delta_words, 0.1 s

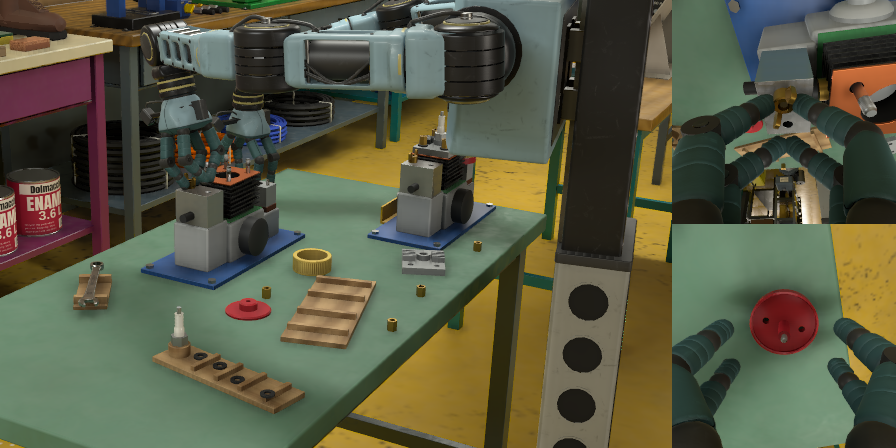R -154 587 2028, 0 100 0, -72 0 70, 75, tips 18 -46 131, 19 46 131, -19 46 131, -19 -46 131. L -207 490 1659, 24 96 -17, 58 0 82, 10, tips 19 13 131, 19 -13 131, -19 -4 128, -19 8 128. Base. Camera 648, 1 32 95, 100 -3 0

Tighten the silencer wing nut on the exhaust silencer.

R right 0 open 1t500500500i500500500m500500500r500500500 L left 8 down 1 near 6 cw 36 close 10t499488495i500519491m500509495r500491495 B500500500
